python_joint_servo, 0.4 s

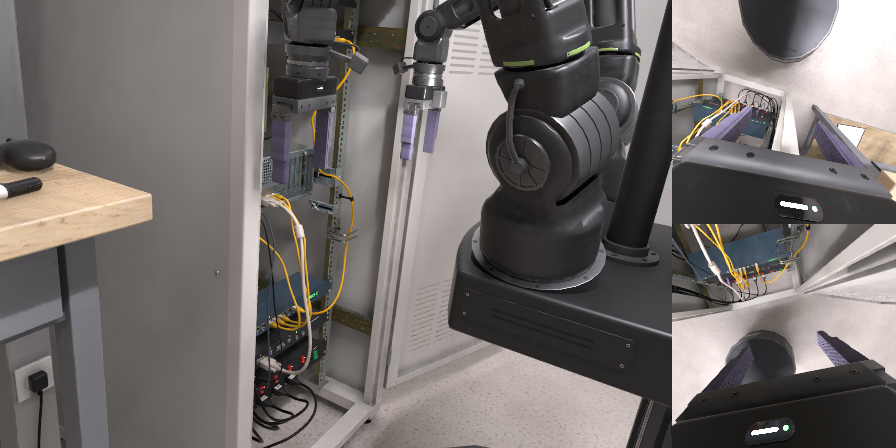R joints 4 6 -4 116 -23 57 5, 428 -299 889, 0 0 -100, 0 -100 0, 110. L joints -15 13 1 114 -21 59 32, 444 126 910, 2 -3 -100, -5 100 -3, 107. Torso joints 477. Camera -50 819 1111, 49 -81 -33, -84 -54 8
right.servo_j([0.072, 0.105, -0.069, 2.032, -0.408, 0.994, 0.083])
right.gripper.move(0.110)
left.servo_j([-0.265, 0.230, 0.024, 1.996, -0.373, 1.022, 0.550])
left.gripper.move(0.107)
torso.move(0.477)

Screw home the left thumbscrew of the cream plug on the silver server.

left.servo_j([-0.282, 0.248, 0.037, 2.049, -0.219, 0.771, 0.801])
left.gripper.move(0.049)
